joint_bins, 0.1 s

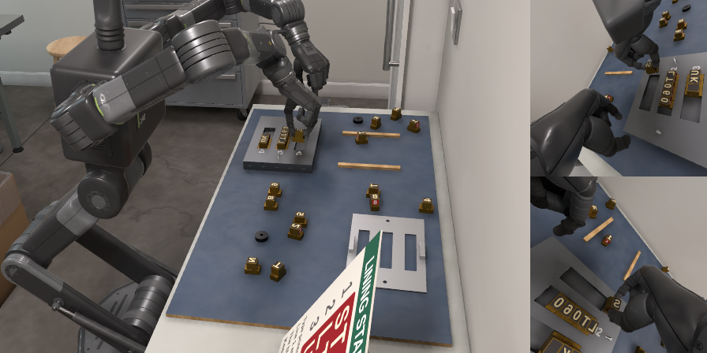R joints 127 5 -113 97 89 -71 84, 463 44 964, -13 -15 -98, 99 7 -15, 8, tips 15 29 124, 16 60 125, 7 45 63, -10 43 56, -22 42 51. L joints 116 64 -101 115 98 -56 8, 462 206 988, -1 -3 -100, -72 69 -1, 17, tips 15 -24 125, 16 -69 126, 6 -42 72, -10 -40 66, -22 -40 58. Torso joints 233. Base. Camera 639 -1216 1670, -18 82 -55, 98 18 -5

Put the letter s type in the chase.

127 126 128 124 130 125 131 0 128 128 128 128 128 128 128 128 128 128 128 128 128 128 128 127 129 129 126 132 128 120 45 128 128 128 128 128 128 128 128 128 128 128 128 129 129 129 128 128 128 128
